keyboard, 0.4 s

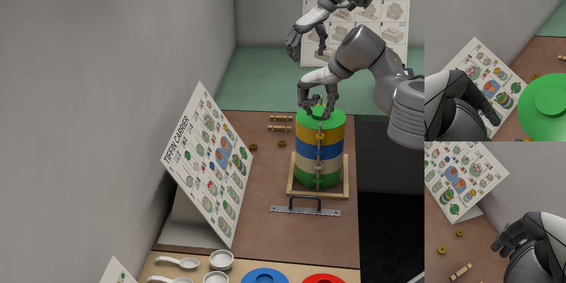R 255 687 1587, 0 100 0, -97 0 -24, 71, tips 12 8 134, 25 95 135, 7 95 135, -11 95 131. L 218 683 1207, -1 100 0, 84 1 -54, 16, tips 15 -26 134, 17 -69 135, 7 -47 79, -11 -44 71. Base. Camera 950, -4 53 85, 100 7 0

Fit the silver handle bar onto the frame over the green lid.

L> a10 f31 s23 e16 x1 thumb 0 -2 0 index -1 0 0 middle 0 1 0 ring 0 1 0
